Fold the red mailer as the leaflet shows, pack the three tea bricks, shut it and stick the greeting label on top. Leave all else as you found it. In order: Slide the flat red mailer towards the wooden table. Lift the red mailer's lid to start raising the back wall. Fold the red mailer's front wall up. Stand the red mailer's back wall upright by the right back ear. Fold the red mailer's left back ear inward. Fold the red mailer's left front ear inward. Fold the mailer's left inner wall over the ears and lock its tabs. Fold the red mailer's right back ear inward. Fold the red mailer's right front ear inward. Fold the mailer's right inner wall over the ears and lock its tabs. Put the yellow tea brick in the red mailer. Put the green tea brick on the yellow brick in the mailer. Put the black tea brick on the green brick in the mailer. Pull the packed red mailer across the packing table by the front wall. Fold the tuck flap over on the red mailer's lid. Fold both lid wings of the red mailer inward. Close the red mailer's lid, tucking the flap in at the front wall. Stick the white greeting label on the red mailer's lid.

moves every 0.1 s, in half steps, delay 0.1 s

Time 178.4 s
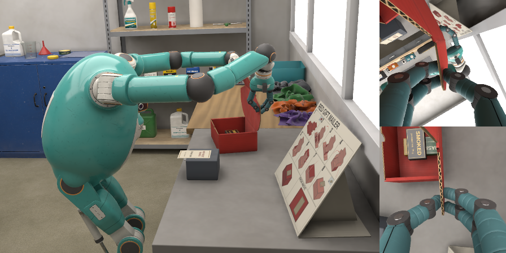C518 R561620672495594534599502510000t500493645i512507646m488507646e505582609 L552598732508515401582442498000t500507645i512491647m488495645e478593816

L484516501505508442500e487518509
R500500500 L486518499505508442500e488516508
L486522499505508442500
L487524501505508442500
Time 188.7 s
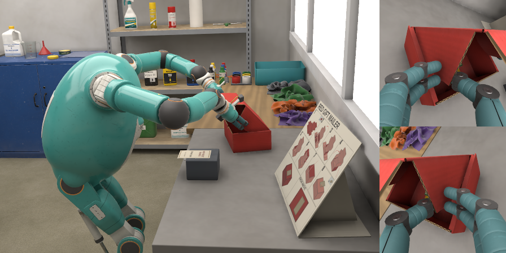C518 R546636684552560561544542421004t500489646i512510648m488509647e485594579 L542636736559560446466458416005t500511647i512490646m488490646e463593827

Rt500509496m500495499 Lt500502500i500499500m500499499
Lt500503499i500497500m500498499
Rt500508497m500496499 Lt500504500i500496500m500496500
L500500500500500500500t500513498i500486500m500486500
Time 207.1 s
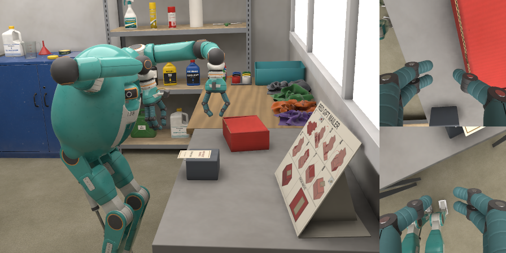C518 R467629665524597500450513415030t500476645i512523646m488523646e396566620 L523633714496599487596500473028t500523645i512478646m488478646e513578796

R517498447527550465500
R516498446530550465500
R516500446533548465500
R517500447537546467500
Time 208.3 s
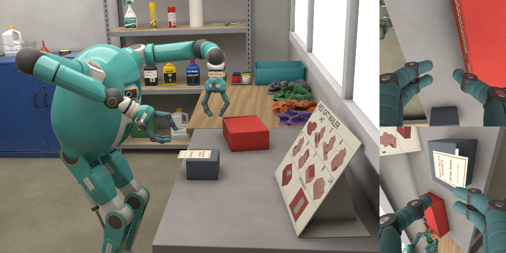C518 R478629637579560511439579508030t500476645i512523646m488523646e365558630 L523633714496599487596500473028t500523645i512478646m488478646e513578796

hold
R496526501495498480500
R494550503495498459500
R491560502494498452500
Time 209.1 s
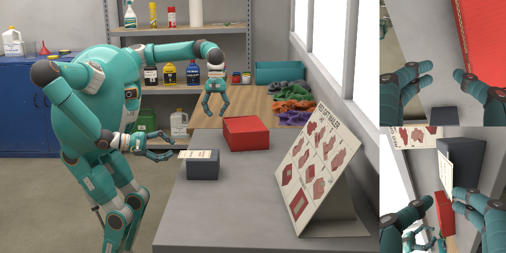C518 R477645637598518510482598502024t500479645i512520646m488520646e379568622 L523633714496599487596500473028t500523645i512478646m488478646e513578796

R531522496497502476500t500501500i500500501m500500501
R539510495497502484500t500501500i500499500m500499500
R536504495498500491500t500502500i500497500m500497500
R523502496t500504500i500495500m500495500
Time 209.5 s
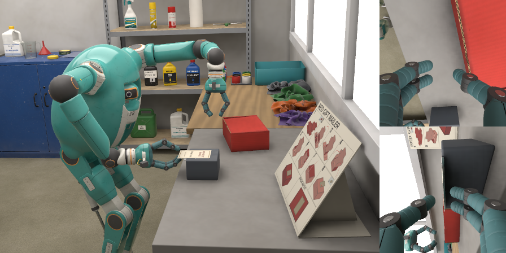C518 R484649636600501509499600500020t500481645i512518647m488519647e394580618 L523633714496599487596500473028t500523645i512478646m488478646e513578796

Ri500495500m500495500
Rt500504500i500495500m500495500
Rt500504500i500495500m500495500
Rt500504500m500496500
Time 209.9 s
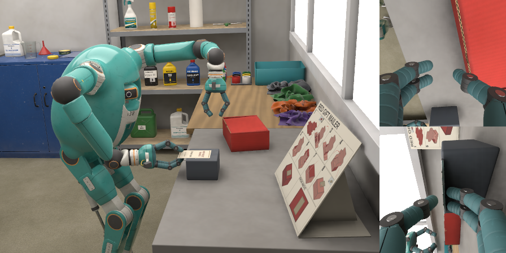C518 R485649636600500509500600500011t500485645i512513647m488513647e396581618 L523633714496599487596500473028t500523645i512478646m488478646e513578796

Rt500501500i500499500m500499500
Rt500501499i500498499m500498499
Rt500504500i500495500m500495500
hold
Rt500503501i500496500
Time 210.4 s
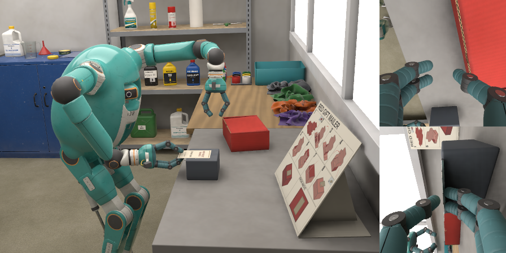C518 R485649636600501509500600500004t500488645i512509646m488509646e396581618 L523633714496599487596500473028t500523645i512478646m488478646e513578796

Rt500504501i500497500m500496500
Rt500501499i500498499m500499499
Rm500499499
hold
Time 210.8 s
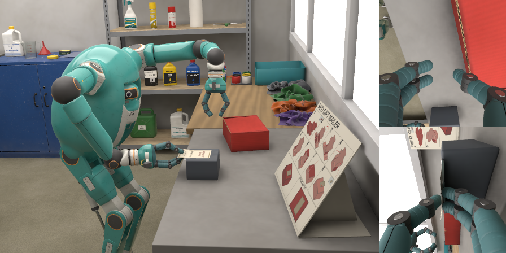C518 R485649636600501509500600500000t500491646i512507647m488506647e396581618 L523633714496599487596500473028t500523645i512478646m488478646e513578796

Rt500501499
hold
hold
R496474501501500504500 L525492510483522493500
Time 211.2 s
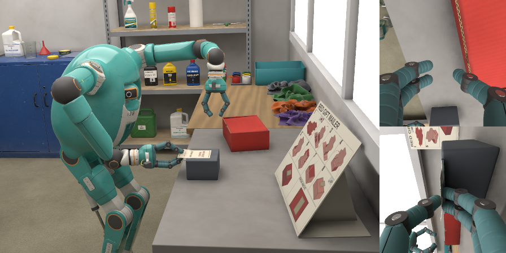C518 R486649636600501509500600500000t500490645i512506646m488506646e396581618 L523633714496599487596500473028t500523645i512478646m488478646e513578796

R489448502502500511500 L548486521468544485500
R484430503502502517500 L557484527461550481500
R480422505502502520500 L557484524462550478500
R473412503504500526500i500499500 L558484523463548474500
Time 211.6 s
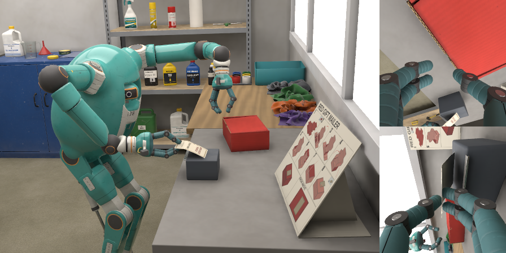C518 R483638636599510508490599501000t500491645i512506647m488506646e386572620 L533631718499594465583481447028t500523645i512478646m488478646e515581808

R475412509504498529500 L557484522465546470500
R513442542502496520500 L555484523464544465500
R557478575501494510500 L557486524464542463500
R580496589501492504500 L561488523465540461500
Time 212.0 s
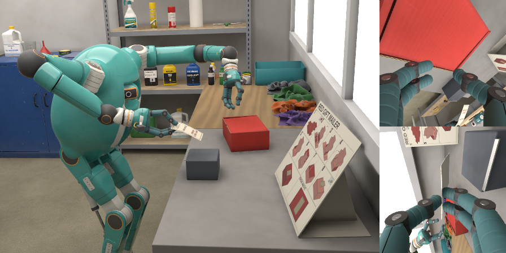C518 R483623642596526510474596503000t500491645i512506647m488506646e368560628 L545627722504581441553448433028t500523645i512478646m488478646e514588823

R583498590500492503500 L560486522465538458500
R580498589500492503500 L557486522466536453500
R577496589500492503500 L551488521470530454500
R580496589500492503500e618528488 L535494515482518471500
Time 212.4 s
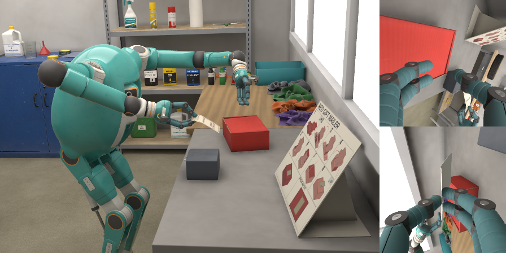C518 R501622663594528517471596502000t500491645i512506647m488506646e386567621 L558623726507561421513421440028t500523645i512478646m488478646e512597832

R582496588501494504500
R582496588500494503500
R577500589501492504500 L497502500500500500500
R579494591501492504500
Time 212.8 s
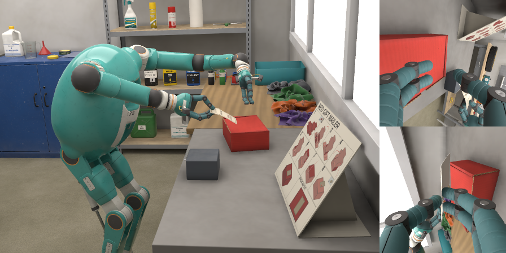C518 R518622683593530523469595500000t500491645i512506647m488506646e412573620 L561623728508556418503417444028t500523645i512478646m488478646e510601834

R579494591500492503500e614496543
R579496591500492503500
R575496583500492503500
R545498551
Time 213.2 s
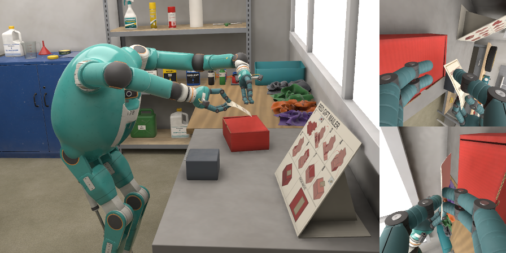C518 R535621703590533528466594498000t500491645i512506647m488506646e437573629 L561622728508556418503417444028t500523645i512478646m488478646e510601834

R515496516
L499498499
hold
hold
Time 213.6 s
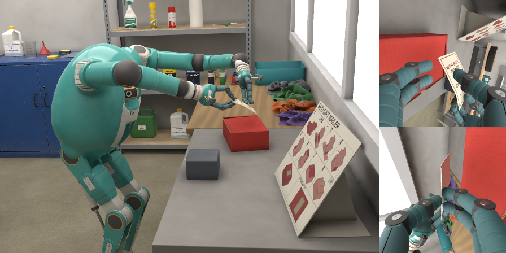C518 R539620708590533530466594497000t500491645i512506647m488506646e445573634 L561623727508556418503417444028t500523645i512478646m488478646e510601834

hold
R507518499500498500500
R516536499 L500500494
R520542501500498500500 L503502465
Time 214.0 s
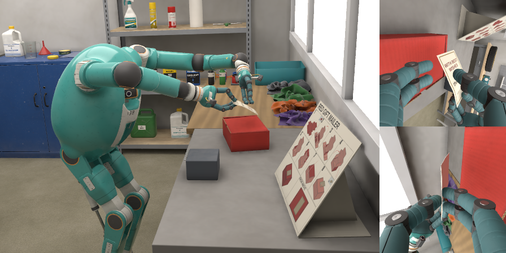C518 R540623707589533530466594497000t500491645i512506647m488506646e445574634 L561623728508556418503417444028t500523645i512478646m488478646e510601834

R520542501500496500500 L506502435
R511544498 L506504422
R500542500500500503500 L506506422500500500500
R490530501498500510500 L509504423
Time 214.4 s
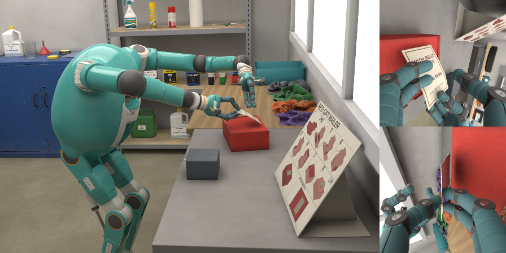C518 R543632708589534532466594496000t500491645i512506647m488506646e448582635 L562623714507556418503417444028t500523645i512478646m488478646e513601823

R484518501499500517500 L508506428
R489514499499500523500 L504522456
R494514500499500523500 L501540486
R499508501499500514500 L501548501
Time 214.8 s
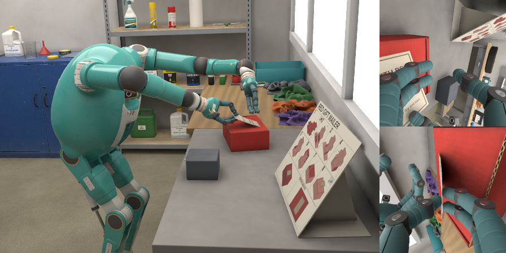C518 R541637707584545531454589496000t500491645i512506647m488506646e449578636 L563627702507556418503417444028t500523645i512478646m488478646e513601809

L501544501
L500534500
L499524499
L499522501
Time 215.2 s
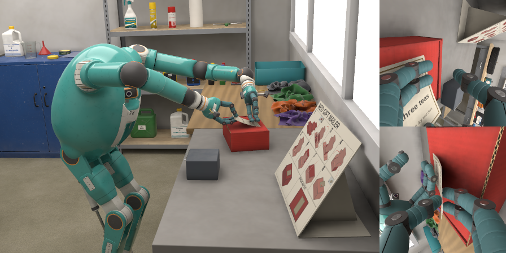C518 R541638708582549531450587495000t500491645i512506647m488506646e450575638 L563635702507556417503417444028t500523645i512478646m488478646e512606808

L499522501
L500520500
L501524499
Rm500498499 L501522499i500497501m500497501
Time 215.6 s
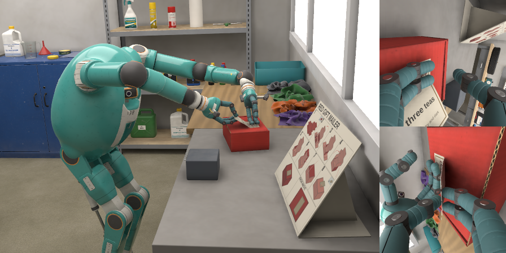C518 R541638708582548531450587495000t500491645i512507647m488506646e450575638 L563638702508556417503417444025t500523645i512482646m488481646e512608808

R501500499i500499499 L500520500i500494502
Li500492502m500492502
Li500490502m500491502
Rm500499500 Li500489503m500490503
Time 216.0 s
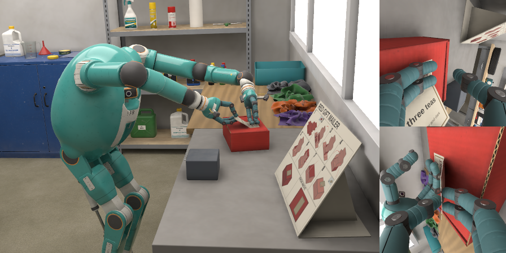C518 R541638708582549531450587495000t500491645i512507647m488506646e450575638 L563639702508556418503417444022t500523645i512484645m488484645e512608808

Li500488503m500489503
Li500487503m500488503
R503498497 Li500487502m500488502
Li500487502m500487502
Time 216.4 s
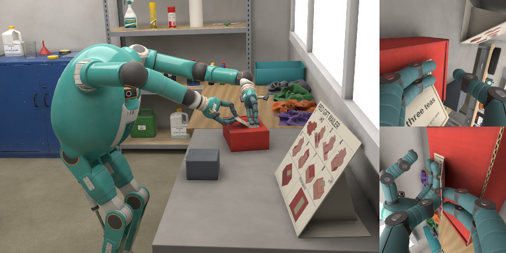C518 R541638708582548531450587495000t500491645i512507647m488506646e450575638 L563638702508556418503417444024t500523645i512482646m488482646e512608808

Li500486502m500487502
Li500486502m500487502
L500522500i500486502m500487502
Ri500499500 Li500486502m500487502
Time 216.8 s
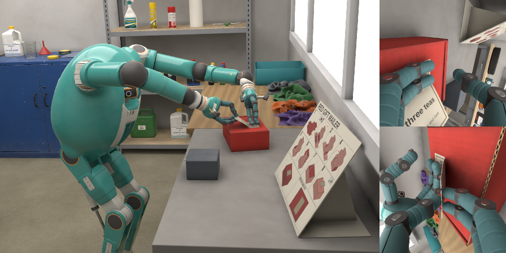C518 R541637708582548531450587495000t500491645i512507647m488506646e450575638 L563638702508556417502417444026t500523645i512480647m488480647e512608808

Rt500500501i500499500m500499500 Lm500487501
Rt500498500i500502500m500502500 Li500486501
Rt500497500i500503500m500503500 Lm500487501
Rt500496500i500505500m500505500 Li500486501
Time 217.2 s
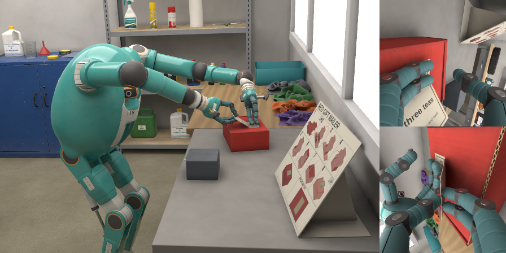C518 R541637708582548531450587495001t500490645i512508647m488507647e450575638 L563638701508556417502417444027t500523645i512479647m488479646e512608808

Rt500494500i500509500m500508500 Lm500487502
Ri500509499 Li500486502
Ri500508499m500505500
hold
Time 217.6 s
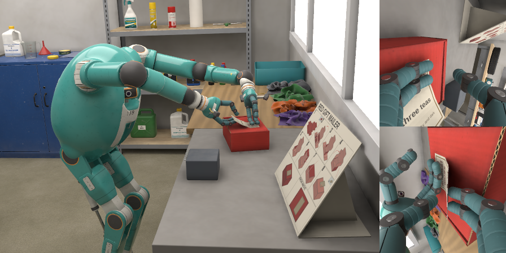C518 R541637707582548531450587495014t500484645i512516647m488515647e450575638 L563638701508556417502417444028t500523645i512478646m488478647e512608808

Ri500501500m500501500
Ri500498500m500501500
L500530503
R489500499 L500532503
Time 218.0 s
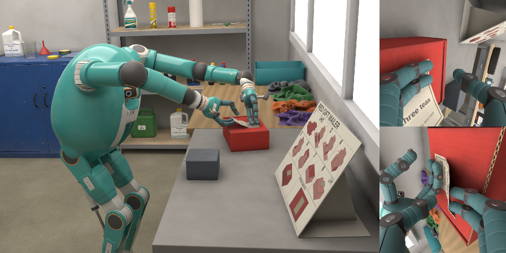C518 R541637707582548531450587495016t500483645i512518646m488516647e450575638 L563638701508556417502417444028t500523645i512478647m488478647e512608808

R463498495
R437490487i500499500
R420474467i500498500
R416464451m500497497 L500522506
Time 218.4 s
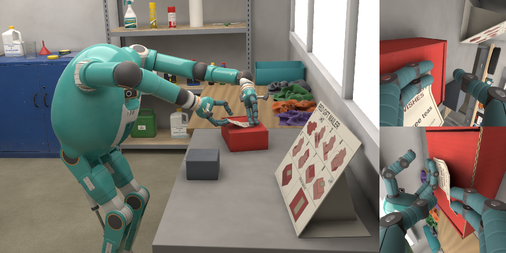C518 R532636705582548531451587495017t500483645i512517646m488518648e445574634 L563638701508556418503417444028t500523645i512479647m488479647e512608808

R420462440m500497498 L496506504i500486502
R440472454 L477502502
R471486480 L450506501
L446518500i500493501m500494501
